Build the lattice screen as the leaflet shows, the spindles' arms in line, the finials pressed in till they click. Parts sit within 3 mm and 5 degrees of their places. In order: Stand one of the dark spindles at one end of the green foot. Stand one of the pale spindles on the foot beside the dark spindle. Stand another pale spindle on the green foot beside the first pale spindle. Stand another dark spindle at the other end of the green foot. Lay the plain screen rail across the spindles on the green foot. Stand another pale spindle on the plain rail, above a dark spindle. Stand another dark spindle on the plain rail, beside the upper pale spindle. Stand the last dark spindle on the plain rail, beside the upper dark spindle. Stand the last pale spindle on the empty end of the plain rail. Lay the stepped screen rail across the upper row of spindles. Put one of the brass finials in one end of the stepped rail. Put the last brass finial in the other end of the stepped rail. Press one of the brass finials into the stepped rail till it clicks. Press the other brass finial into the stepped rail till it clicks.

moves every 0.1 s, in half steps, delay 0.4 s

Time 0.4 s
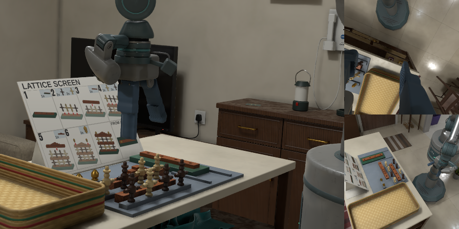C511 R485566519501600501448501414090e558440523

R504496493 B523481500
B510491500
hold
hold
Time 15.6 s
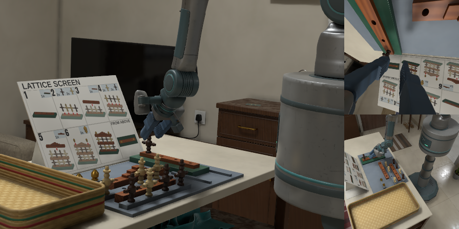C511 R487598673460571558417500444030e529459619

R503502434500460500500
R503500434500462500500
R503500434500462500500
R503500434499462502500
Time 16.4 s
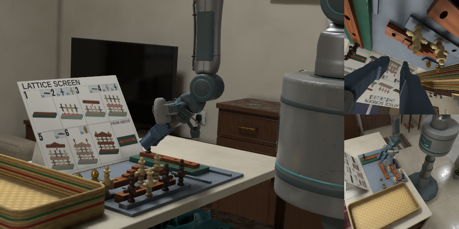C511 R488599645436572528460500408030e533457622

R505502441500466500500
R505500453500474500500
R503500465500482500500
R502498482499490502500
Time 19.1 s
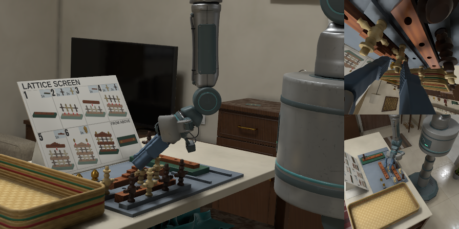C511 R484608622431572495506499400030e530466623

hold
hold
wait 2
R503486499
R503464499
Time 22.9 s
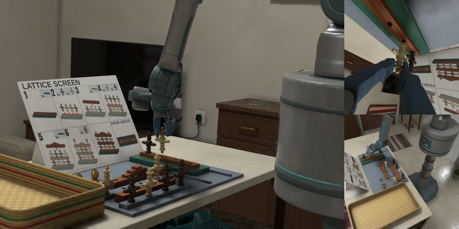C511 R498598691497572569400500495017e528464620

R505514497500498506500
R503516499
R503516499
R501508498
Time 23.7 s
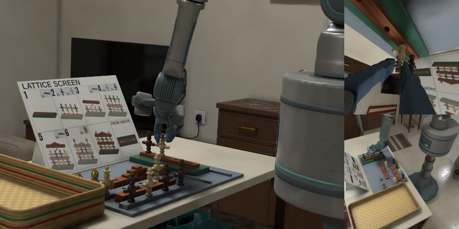C511 R499603691492572569400495494017e529467622

hold
hold
R499496497
R497496497
R495486490
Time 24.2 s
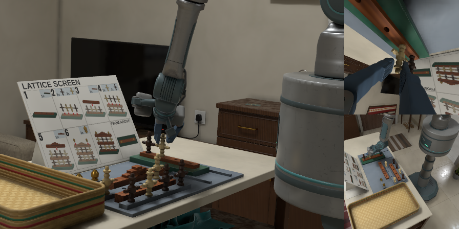C511 R499604691492572569400496494028e528468622

R496466480500496500500
R491452465500488500500
R481450449500476500500
R479462438501466498500
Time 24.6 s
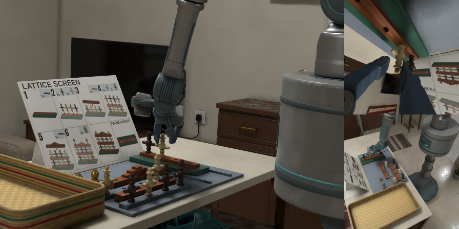C511 R498604691492572569400495494030e528468622

R485480432501462498500
R493494426501462498500
R498500423500462500500
R498502423500462500500
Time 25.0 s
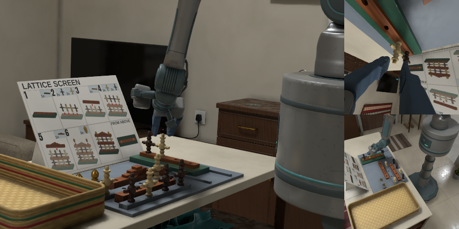C511 R495595682484572567402496481030e529456617

R501504422500462500500
R503504423501460498500
R503504421501460498500
R503506421500462500500
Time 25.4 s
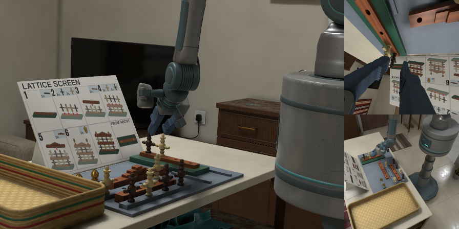C511 R493593669469572562409497458030e529453615

R503506421500462500500
R505506422500462500500
R505504422500462500500
R505506422500460500500
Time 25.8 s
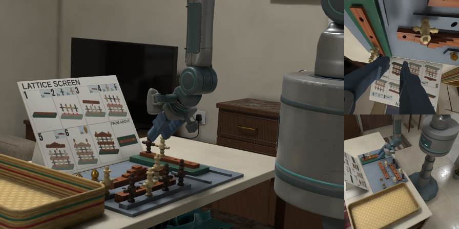C511 R493594653453572551425498434030e529452615

R503506421500460500500
R505506422499462497500
R506504420499462497500
R506504420500460500500
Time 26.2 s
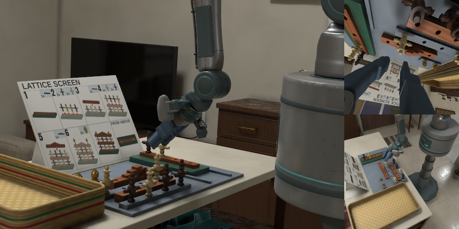C511 R494596636441573536446499416030e528454615

R506506420500460500500
R507506422500462500500
R508506425500464500500
R507504435500468500500
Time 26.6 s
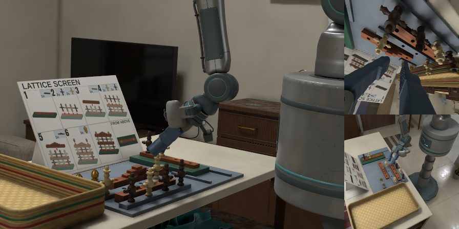C511 R495597619435573518472499404030e527456615

R506502451500476500500
R504500470500486500500
hold
hold
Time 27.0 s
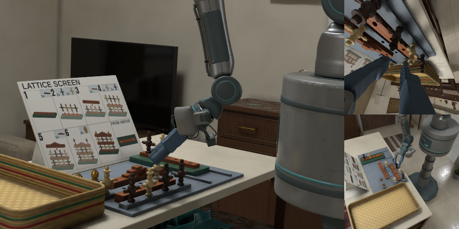C511 R496599602432573500500499400030e525458614

hold
hold
hold
R502498501
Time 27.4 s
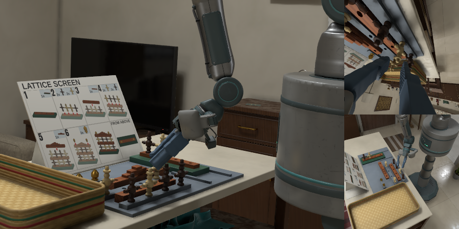C511 R496599595433573492512500401030e524459613

hold
R502498501
hold
hold
R489516496
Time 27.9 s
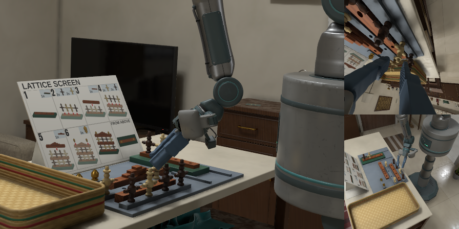C511 R496599596433573492511499401030e524459613

R479536495500498500500
R474538495
R480528497
R490514499
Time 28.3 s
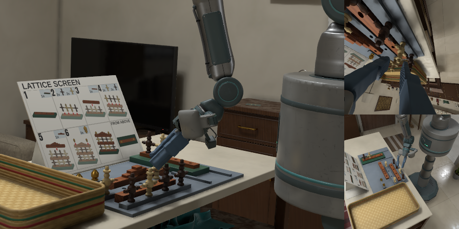C511 R496600596433573492511499401030e524459613

hold
hold
hold
R503498499500500500470
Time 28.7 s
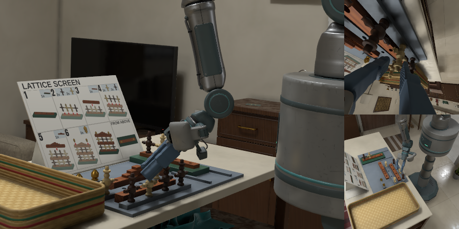C511 R491607595433574491512499401030e520466611

hold
hold
hold
R501494498
R501476498
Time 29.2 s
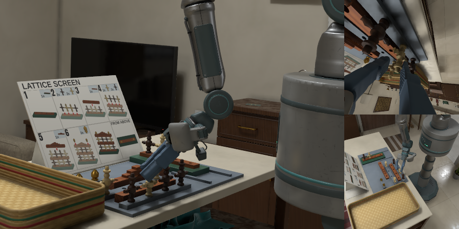C511 R491608595433573491512499401029e520467611

R503452499500502500500
R502426501500514500500
R503412505500528500500
R504420520500536500500
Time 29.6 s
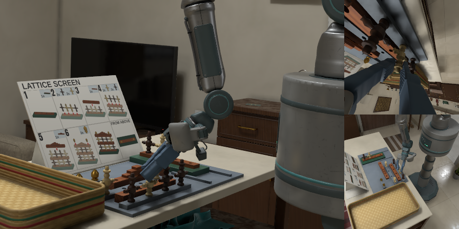C511 R491607595433573491512499401017e520466611

R506438540500538500500
R509458562500538500500
R512472578500538500500
R513482587502538501500
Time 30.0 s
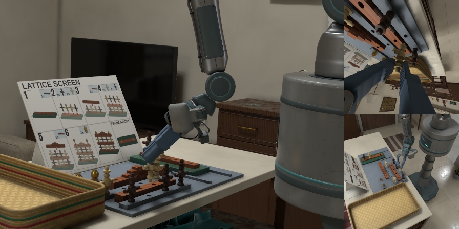C511 R491594596432574498502499400017e522452606

R515488594502540501500
R516492596503540499500
R516492596503538499500
R517490594503538499500
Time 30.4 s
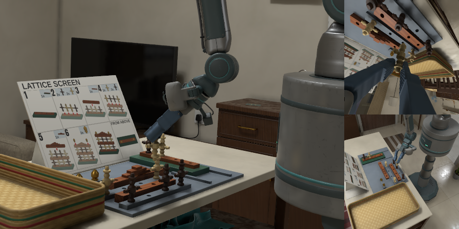C511 R493584608435574516474499403017e526442603

R516490596502540501500
R516490596502540501500
R516490596500538500500
R517490594501538498500
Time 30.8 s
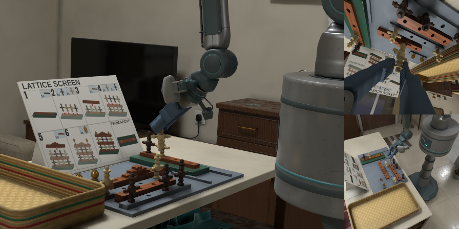C511 R496582629442574534448499414017e531439607

R517492592503538499500
R519498589502538501500
R521506583502538501500
R521518575503538499500
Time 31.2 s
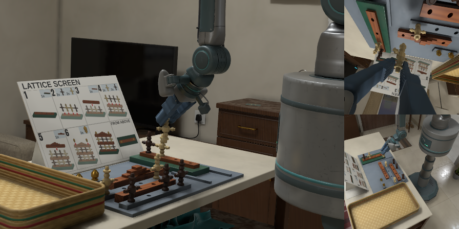C511 R499581649454574549426499432017e535438611

R521532564501538498500
R524552548500538500500
R525568532500534500500
R520564517503524499500
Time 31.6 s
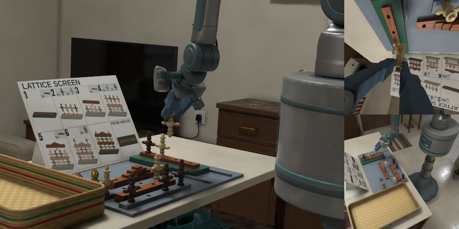C511 R503581669469574560410499456017e537440615

R512546508503514499500
R506522502
R503506499500502500500
hold
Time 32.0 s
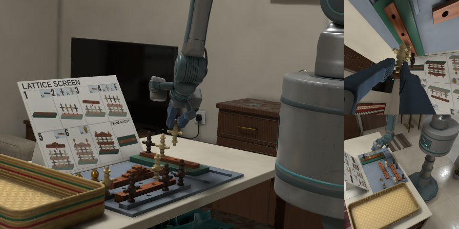C511 R508592680487574566402499481017e534451620

hold
hold
R501496496
R501502496
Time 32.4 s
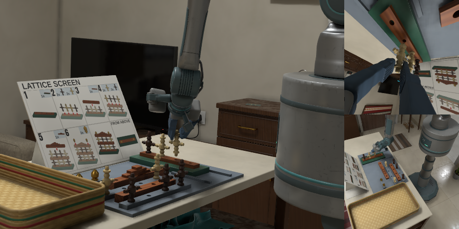C511 R509598682492573567401500488017e532458621

R503512497499500502500
R503520497499500504500
R501520498
R501516498
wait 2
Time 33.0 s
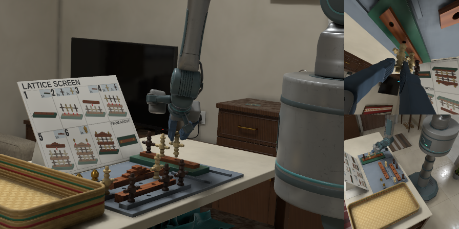C511 R510600682492574567401500488017e531459621

hold
hold
R501498498500500500513
hold
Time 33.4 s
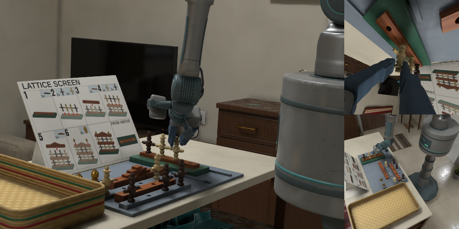C511 R509603682491574567401498488017e531463622

hold
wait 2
R503496497
R501496496
R497496497
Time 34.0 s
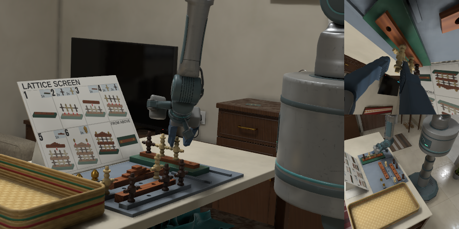C511 R509604682491574567401498488030e531463622

R494486492
R494466479500496500500
R491452465500488500500
R482452454500474500500
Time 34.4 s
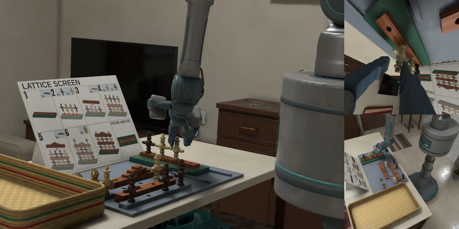C511 R509603682491574567401498488030e531463622

R480466447500466500500
R486482442500462500500
R493494441500462500500
R498500438500462500500
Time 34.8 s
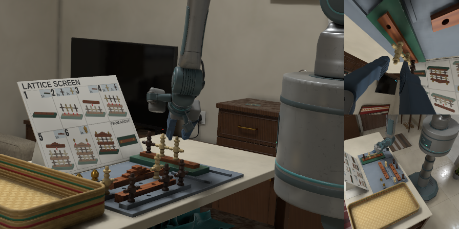C511 R507597677486574566402498482030e531457620

R498502436500462500500
R501504435500462500500
R501504433500462500500
R503506434500460500500
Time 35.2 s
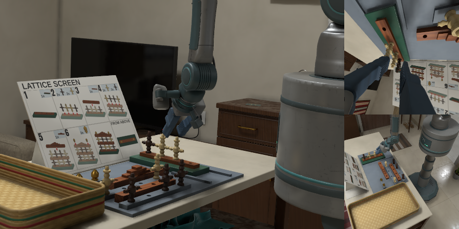C511 R504593665469574560410499455030e532451618

R503506434500460500500
R503506434500462500500
R503506434499462502500
R504506432499462502500
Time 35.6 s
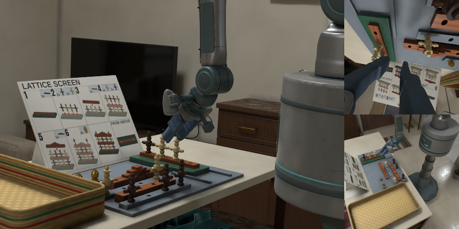C511 R504594651454574549426499432030e533451619

R506506432500462500500
R506506432500462500500
R506506432500460500500
R506506432500460500500
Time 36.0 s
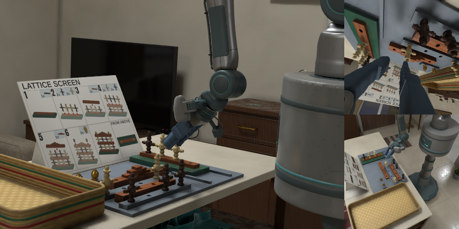C511 R504596637442574534449499414030e535454622

R505506434498462499500
R507506437498464499500
R508504446500470500500
R506502458500478500500
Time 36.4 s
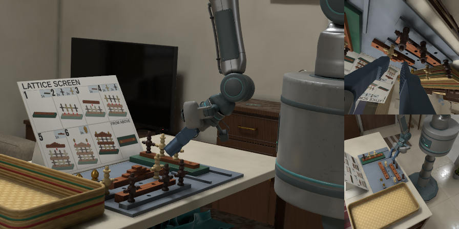C511 R505598623434574517475500403030e536456624

R503502473500486500500
R502500488
hold
hold
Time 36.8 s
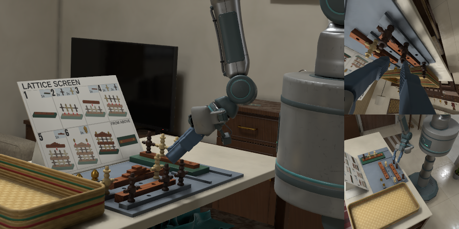C511 R506599611433574501499500400030e536459626

R488516498
R475534498497498501500
R473538499
R478528501
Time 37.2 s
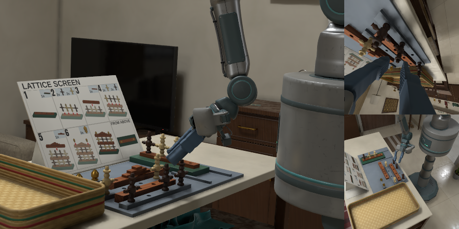C511 R507600609433574498503500400030e536459626

R489512501
R498502499
hold
hold
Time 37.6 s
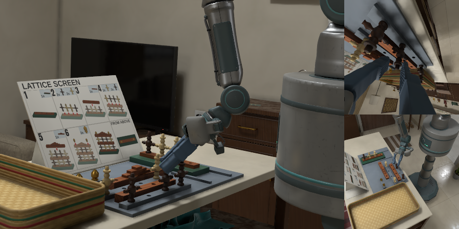C511 R502606609432573496504498400030e533465625

R501498498500500500470
hold
hold
hold
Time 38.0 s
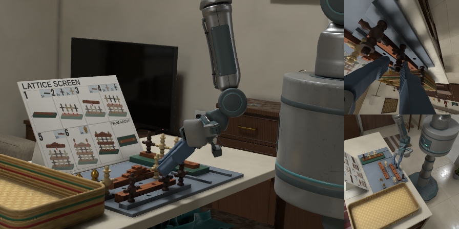C511 R501607609432573496504498400030e532467625

hold
hold
R501494498
R501476498
